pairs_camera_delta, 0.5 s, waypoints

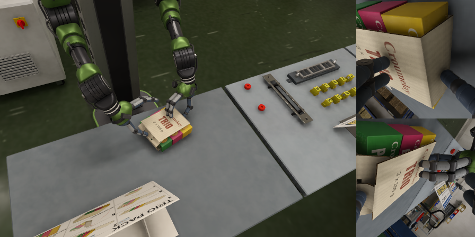R -111 -7 904, 76 9 65, 26 -95 -16, 123, tips 0 -72 145, 12 68 147, -12 68 146. L -4 -15 992, -34 92 18, 70 12 70, 63, tips 0 40 146, 12 -40 146, -12 -40 146. Base. Camera 857, 8 -57 -82

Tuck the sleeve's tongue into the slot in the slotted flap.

R: position x=+3 y=+0 z=+3 rotation rx=+0.9 ry=+0.2 rz=-0.7 grip=-4 thumb thumb_x=+0 thumb_y=+4 thumb_z=+2 index index_x=+0 index_y=+0 index_z=+0 middle middle_x=+0 middle_y=-1 middle_z=+1 | L: position x=-1 y=+3 z=+3 rotation rx=+0.4 ry=+0.4 rz=-0.2 grip=-2 thumb thumb_x=+0 thumb_y=+1 thumb_z=+0 index index_x=+0 index_y=+6 index_z=+0 middle middle_x=+0 middle_y=+0 middle_z=+0 | base forward=+0 left=+0 turn_left=+0.0
